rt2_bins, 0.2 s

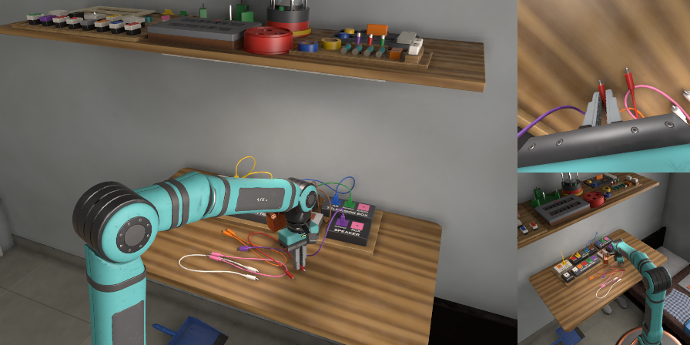R 636 -99 15, -3 -10 -99, -94 35 0, 10. Base. Camera -248 -594 864, 71 52 -48, 59 -81 1

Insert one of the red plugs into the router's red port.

0 128 128 130 128 128 128 255 128 128 128
